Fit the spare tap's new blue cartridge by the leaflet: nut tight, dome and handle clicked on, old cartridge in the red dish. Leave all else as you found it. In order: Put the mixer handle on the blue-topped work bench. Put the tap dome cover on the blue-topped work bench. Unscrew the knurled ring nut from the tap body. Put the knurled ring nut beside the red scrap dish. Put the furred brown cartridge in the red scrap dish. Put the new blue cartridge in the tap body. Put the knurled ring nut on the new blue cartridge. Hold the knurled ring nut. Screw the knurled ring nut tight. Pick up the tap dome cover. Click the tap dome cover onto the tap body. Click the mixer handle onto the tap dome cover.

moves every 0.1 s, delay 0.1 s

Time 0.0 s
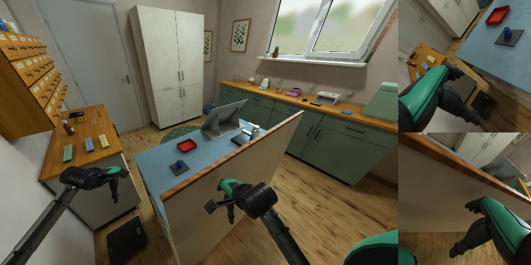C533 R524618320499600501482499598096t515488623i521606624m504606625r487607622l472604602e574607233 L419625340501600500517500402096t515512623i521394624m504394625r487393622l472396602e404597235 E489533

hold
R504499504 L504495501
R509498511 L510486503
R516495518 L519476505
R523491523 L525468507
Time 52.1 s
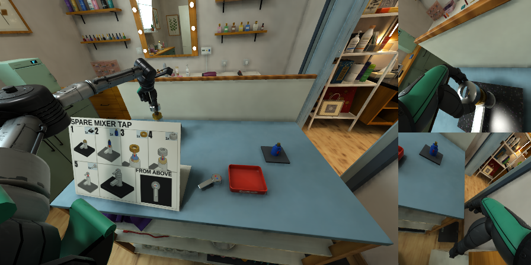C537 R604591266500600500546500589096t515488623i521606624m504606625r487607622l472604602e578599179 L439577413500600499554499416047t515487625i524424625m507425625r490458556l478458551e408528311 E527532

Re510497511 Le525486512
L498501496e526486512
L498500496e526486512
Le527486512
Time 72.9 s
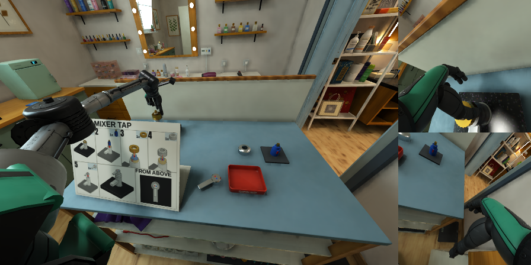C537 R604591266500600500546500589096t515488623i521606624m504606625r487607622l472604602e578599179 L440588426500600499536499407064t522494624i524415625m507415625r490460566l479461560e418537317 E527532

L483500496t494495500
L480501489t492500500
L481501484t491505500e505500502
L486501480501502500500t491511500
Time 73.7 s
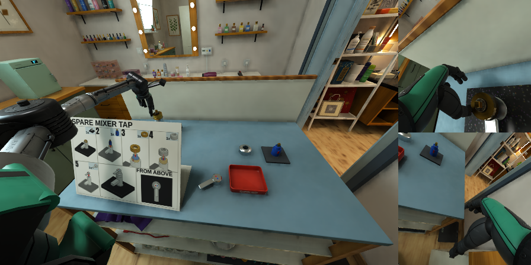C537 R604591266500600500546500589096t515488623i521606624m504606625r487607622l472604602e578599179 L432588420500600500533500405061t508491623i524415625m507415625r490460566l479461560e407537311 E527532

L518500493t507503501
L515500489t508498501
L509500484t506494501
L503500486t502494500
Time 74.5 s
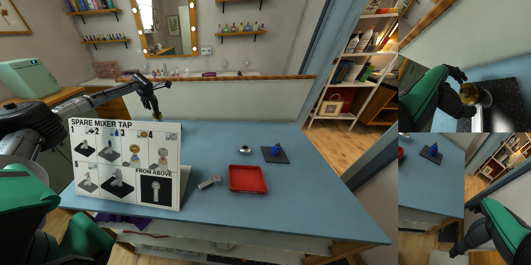C537 R604591266500600500546500589096t515488623i521606624m504606625r487607622l472604602e578599179 L439588413500600500531500405063t516493624i524415625m507415625r490460566l479461560e404537309 E527532

Lt500495500i500505500m500505500
L499500497t500495500i500505500m500505500
Lt500495500i500505500m500505500
Lt500495500i500505500m500505500
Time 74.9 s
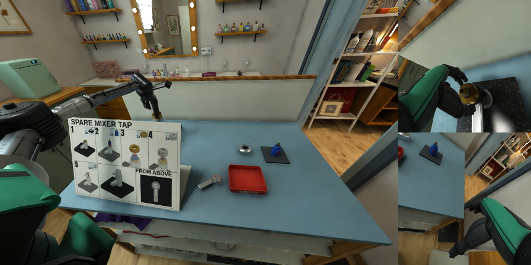C537 R604591266500600500546500589096t515488623i521606624m504606625r487607622l472604602e578599179 L439588413500600500530500405054t515489624i524419625m507419625r490460566l479461560e403537308 E527532

L499500498t500496500i500505500m500505500
Lt500496500i500505500m500505500
Lt500501500i500505500m500505500
Li500501500m500502500
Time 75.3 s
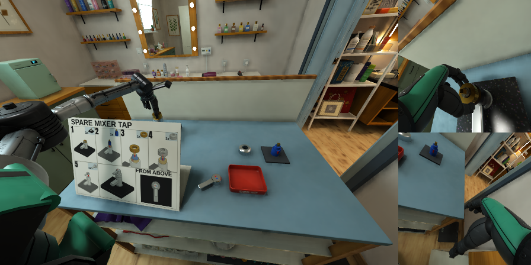C537 R604591266500600500546500589096t515488623i521606624m504606625r487607622l472604602e578599179 L439588413500600500530500405045t515485624i524425625m507425625r490460566l479461560e403537308 E527532

Lt500491499i500503499m500503499r500500499l500500499
Lt501481497i499506498m500505498r500500497l500500497
Lt502476495i499509498m499509497l501500497
Lt502478496i499510498r500500497l501499497
Lt502478496i499511498m500511497r500500497l501499497
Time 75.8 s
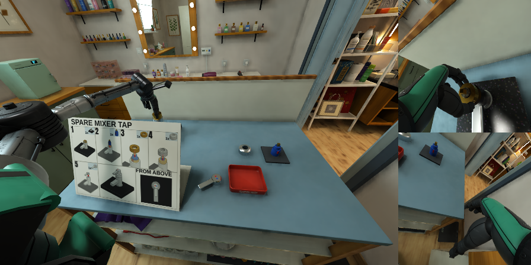C537 R604591266500600500546500589096t515488623i521606624m504606625r487607622l472604602e578599179 L439588413500600500530500405042t515483624i524426625m506427625r490460563l479461557e403537308 E527532

hold
Lr500499497l500500498
Lr500499497l500500498
hold
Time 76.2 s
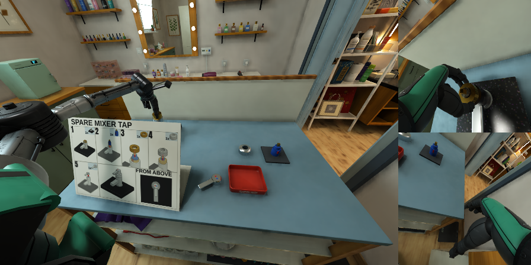C537 R604591266500600500546500589096t515488623i521606624m504606625r487607622l472604602e578599179 L439588413500600500530500405041t515483624i524427625m506427625r490459559l479460554e403537308 E527532

L499501498r500499498l500499498
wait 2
Lt502477495r500499499l500499499
L499500497500499500500
L499500497500493500500
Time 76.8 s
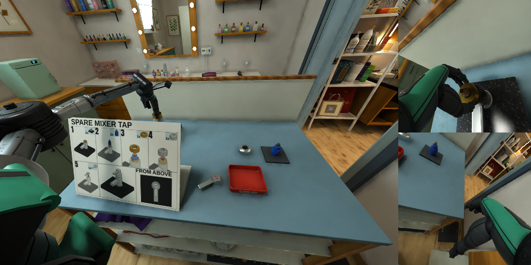C537 R604591266500600500546500589096t515488623i521606624m504606625r487607622l472604602e578599179 L439588414500600500530500405041t515484624i524427625m506427625r490458557l478459551e403537308 E527532

L499500498500487500500
L499499498500484500500
L499498497500483500500
L499497497500484500500
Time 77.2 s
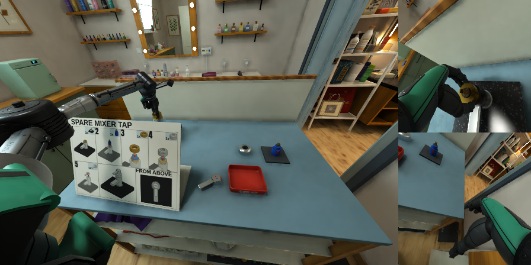C537 R604591266500600500546500589096t515488623i521606624m504606625r487607622l472604602e578599179 L439587413500600500548500412041t515483624i524427625m506427625r490458556l478458551e406537310 E527532

L499497497500487500500
L499498497500492500500
hold
hold
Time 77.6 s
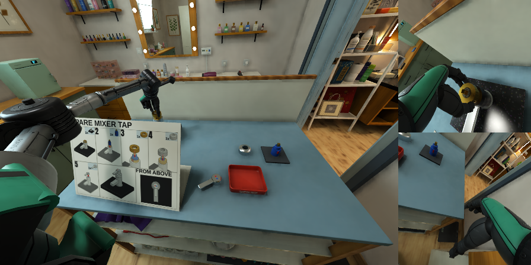C537 R604591266500600500546500589096t515488623i521606624m504606625r487607622l472604602e578599179 L439586413500600500561500421041t515483624i524427625m506427625r490458556l478458551e409536312 E527532

hold
L499489497
L501477496e523492513
L510472490
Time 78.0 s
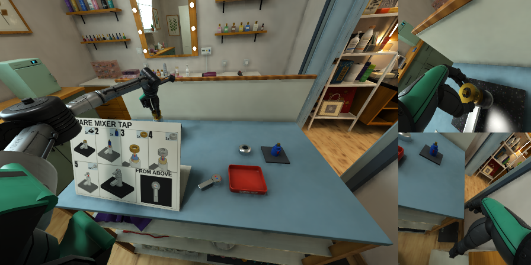C537 R604591266500600500546500589096t515488623i521606624m504606625r487607622l472604602e578599179 L439583413500600500561500421041t515483624i524427625m506427625r490458556l478458551e409536312 E527532

L522475484500502500500
L534486476500503500500
L542497471500503500500
L546503469500503500500
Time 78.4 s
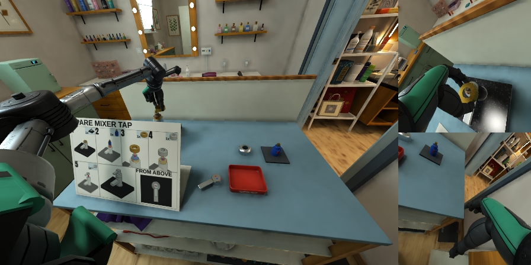C537 R604591266500600500546500589096t515488623i521606624m504606625r487607622l472604602e578599179 L453575405500600501558501419041t515483624i524427625m506427625r490458556l478458551e409533312 E527532

L547504469499503500500e528498515
L547503468499504500500
L547502468499504500500
L546504468499503500500
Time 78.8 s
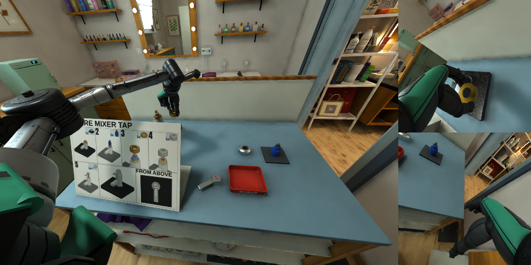C537 R604591266500600500546500589096t515488623i521606624m504606625r487607622l472604602e578599179 L470576393499600501555501416041t515483624i524427625m506427625r490458556l478458551e412532314 E527532

L547504469499503499500
L547504469499504499500e539500516
L546504468499504500500e541498515
L546502468500503500500
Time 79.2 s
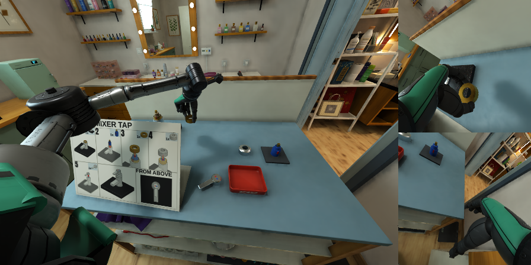C537 R604591266500600500546500589096t515488623i521606624m504606625r487607622l472604602e578599179 L490577380500600500550500414041t515483624i524427625m506427625r490458556l478458551e420532318 E527532

L546502468500503500500
L546503468500504500500
L546503469499504500500e550503509
L546503469499503500500e551501506
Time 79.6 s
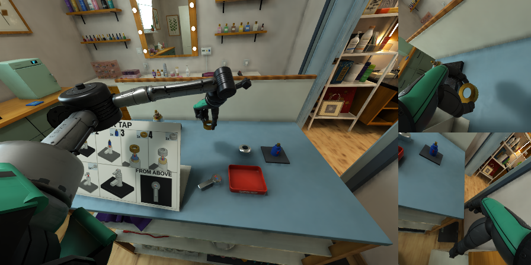C537 R604591266500600500546500589096t515488623i521606624m504606625r487607622l472604602e578599179 L510578367500600500546501411041t515483624i524427625m506427625r490458556l478458551e433532322 E527532

L546503469500503500500e552502503
L547502468500504499500e552503500
L546504468499504499500e553503497
L546503468499503500500e553496493
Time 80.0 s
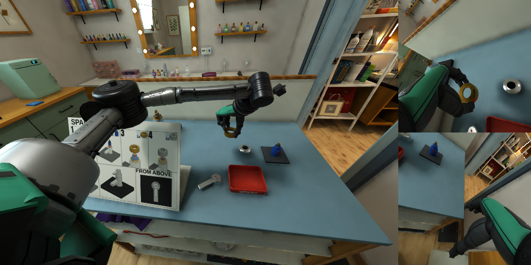C537 R604591266500600500546500589096t515488623i521606624m504606625r487607622l472604602e578599179 L530579354500600500541500409041t515483624i524427625m506427625r490458556l478458551e450532323 E527532

L546503468500503500500e555494489
L546503468500504499500
L546503468500504499500
L545504468500503500500
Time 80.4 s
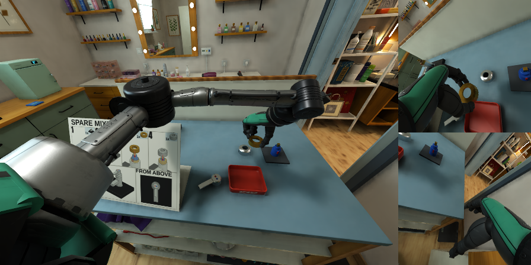C537 R604591266500600500546500589096t515488623i521606624m504606625r487607622l472604602e578599179 L550581342500600499537500407041t515483624i524427625m506427625r490458556l478458551e469530319 E527532

L544506468500503500500
L539515471500504499500
L532526476500505499500
L520537485500504499500
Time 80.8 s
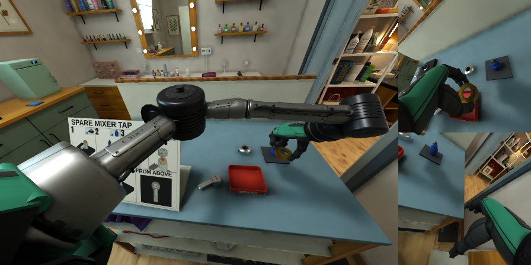C537 R604591266500600500546500589096t515488623i521606624m504606625r487607622l472604602e578599179 L570587328499600500531500405041t515483624i524427625m506427625r490458556l478458551e490534309 E527532

L508544492500504499500
L501547497500504499500
L498546498500503500500e506533492
L498541499500503500500e505534491
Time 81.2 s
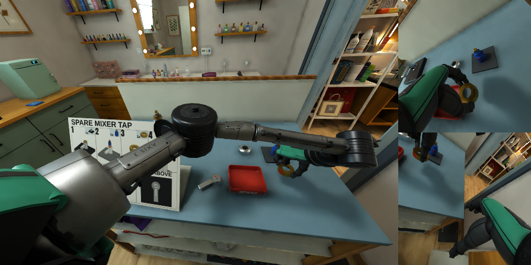C537 R604591266500600500546500589096t515488623i521606624m504606625r487607622l472604602e578599179 L573606326499600499526500403041t515483624i524427625m506427625r490458556l478458551e493545307 E527532

L497535498
L498524498
L498515498e506514490
L498509499500501500500e506513491
